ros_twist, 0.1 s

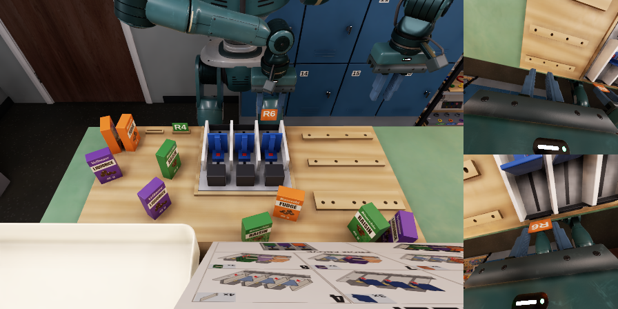R 334 76 947, 0 0 -100, -1 -100 0, 45. L 399 330 1043, 0 0 -100, 0 -100 0, 21. Base. Camera 929 -23 1447, -65 -1 -76, 0 100 -1

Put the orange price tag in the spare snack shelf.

right_twist: {linear: {x: 0.008, y: -0.009, z: -0.041}, angular: {x: 0.44, y: 0.04, z: 0.00}}
right_gripper: {position: 0.037}
left_twist: {linear: {x: 0.000, y: 0.000, z: 0.000}, angular: {x: 0.00, y: 0.00, z: 0.00}}
left_gripper: {position: 0.021}
cmd_vel: {linear: {x: 0.000, y: 0.000}, angular: {z: 0.00}}
